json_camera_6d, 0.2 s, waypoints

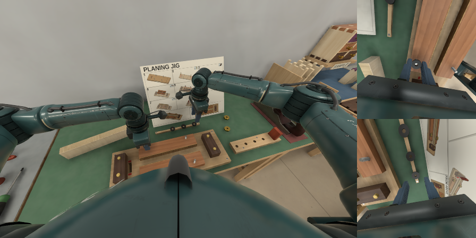R 85 -14 598, -1 65 76, -27 -73 63, 40. L -129 102 485, 0 65 76, 26 73 -63, 25. Base. Head 0 49. Camera 511, 0 -66 -75
{"right": {"position": [0.085, -0.014, 0.598], "rotation": [-0.964, 0.195, -0.181, -0.266, -0.731, 0.629], "gripper": 0.040}, "left": {"position": [-0.129, 0.102, 0.485], "rotation": [0.964, -0.198, 0.175, 0.264, 0.732, -0.628], "gripper": 0.025}, "base": [0.000, 0.000, 0.000], "head": [-0.001, 0.851]}

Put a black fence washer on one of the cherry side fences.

{"right": {"position": [0.085, -0.014, 0.598], "rotation": [-0.964, 0.195, -0.181, -0.266, -0.731, 0.629], "gripper": 0.040}, "left": {"position": [-0.129, 0.109, 0.494], "rotation": [0.964, -0.198, 0.176, 0.265, 0.732, -0.628], "gripper": 0.000}, "base": [0.000, 0.000, 0.000], "head": [0.000, 0.851]}
